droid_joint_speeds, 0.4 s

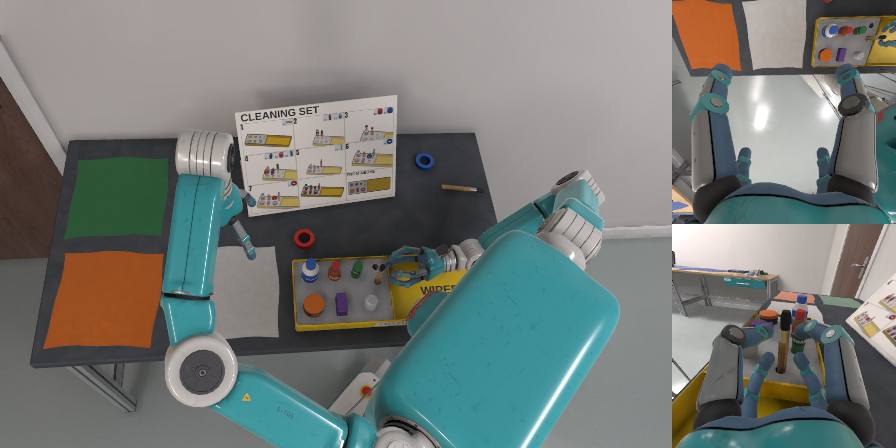R joints 6 61 -70 117 -125 -33 -74, 287 -157 903, 60 80 0, 60 -46 -65, 36, tips 0 -24 123, 25 0 123, 0 25 123, -25 0 123. L joints 106 45 -61 70 -75 115 -36, 491 174 1302, 0 0 -100, 0 -100 0, 126, tips 0 73 123, 73 0 123, 0 -73 123, -73 0 123. Torso joints 522. Base. Camera 87 436 2167, 27 -41 -87, -75 -66 8

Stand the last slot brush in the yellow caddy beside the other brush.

[-0.05, 0.13, -0.04, 0.05, -0.06, -0.10, 0.05, 0.72, 0.000, 0.000, 0.000, 0.000, 0.000, 0.000, 0.000, 0.000, 0.000, 0.000, 0.000, 0.000, 0.00, 0.00, 0.00, 0.00, 0.00, 0.00, 0.00, 0.00, 0.000, 0.000, 0.000, 0.000, 0.000, 0.000, 0.000, 0.000, 0.000, 0.000, 0.000, 0.000, 0.000, 0.000, 0.000, 0.000]
